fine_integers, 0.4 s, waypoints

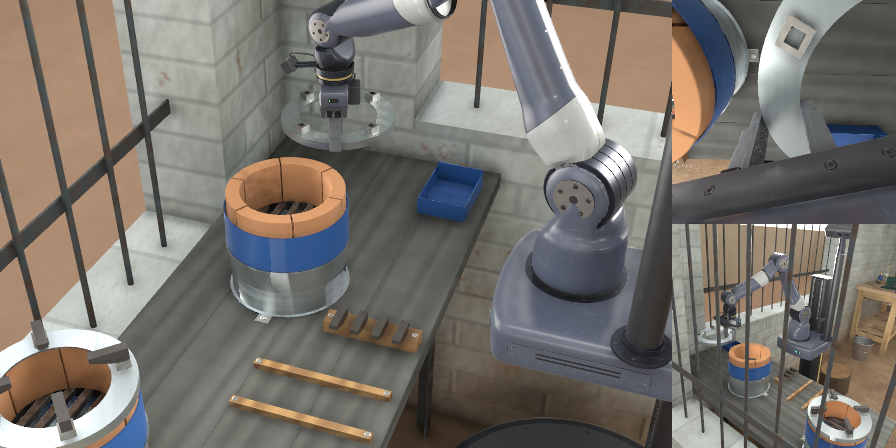R 527 -129 201, 0 0 -100, 31 -95 0, 35. Base. Camera -24 1280 1073, 30 -76 -57, -93 -35 -2
52700,-12915,20105,-30989,-4968,59,3528,0,0,0

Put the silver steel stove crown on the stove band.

49316,-3472,25090,-27782,-14704,18,35,-3,1,-2
